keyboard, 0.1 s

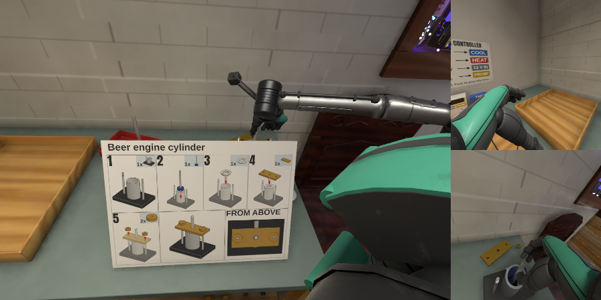R 123 377 541, -17 95 27, 65 -9 76, 28, tips 15 26 125, 24 68 125, 6 68 126, -10 40 66, -22 39 60. L -479 352 85, -9 67 73, 87 41 -27, 96, tips 15 12 123, 21 -106 124, 4 -106 125, -13 -107 122, -28 -104 102. Base. Head -41 37. Camera 555, 4 65 75, 100 -6 0

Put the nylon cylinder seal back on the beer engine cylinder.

R> d1 r5 s1 z3 thumb 0 -4 0 index 0 3 0 middle 1 4 0
